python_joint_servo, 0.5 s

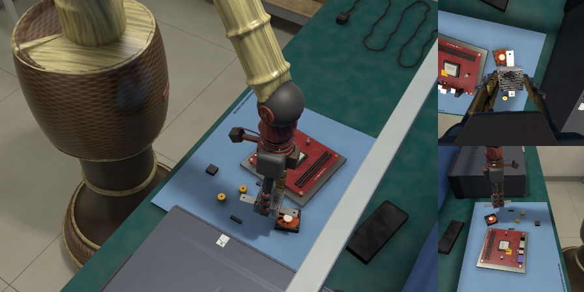R joints 35 29 31 85 0 35 -25, 523 -351 129, 1 -1 -100, -18 -98 1, 57. Torso joints 265. Camera 521 -964 997, -11 64 -76, 99 17 0
arm.servo_j([0.618, 0.501, 0.536, 1.478, -0.005, 0.609, -0.429])
arm.gripper.move(0.057)
torso.move(0.265)

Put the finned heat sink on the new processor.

arm.servo_j([0.377, 0.420, 0.571, 1.570, -0.005, 0.569, -1.036])
arm.gripper.move(0.044)
